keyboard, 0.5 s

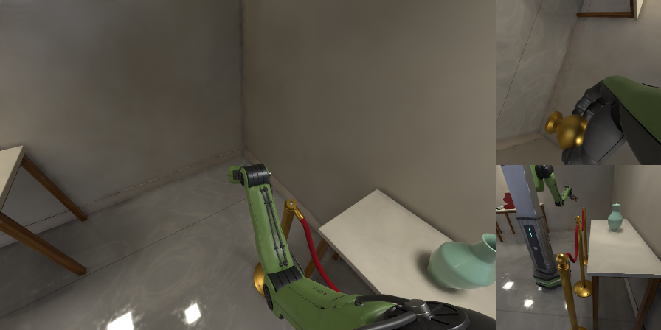R -8 538 535, 36 57 74, -93 28 23, 44, tips 15 16 124, 24 76 125, 6 74 125, -10 43 56. Base. Camera 1546, 0 67 74, 100 0 0

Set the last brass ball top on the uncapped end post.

> d1 x15 B 0 0 -13.6
